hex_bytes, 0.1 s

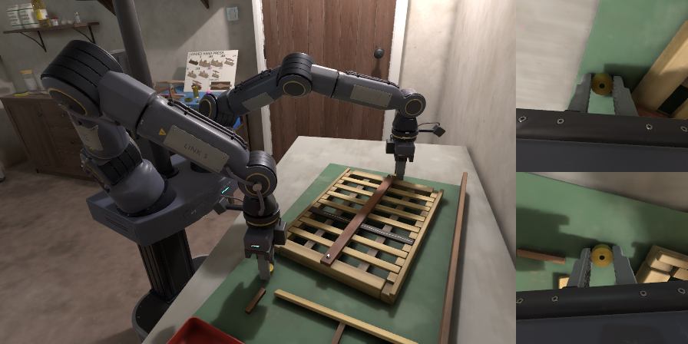R -22 482 495, 0 100 0, 26 0 97, 27. L 387 482 840, 0 100 0, -28 0 -96, 27. Base. Camera 506, -4 46 89, 100 9 0

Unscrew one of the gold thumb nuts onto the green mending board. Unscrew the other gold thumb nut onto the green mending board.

800800800800800800A38800800800800800800A6E800800800
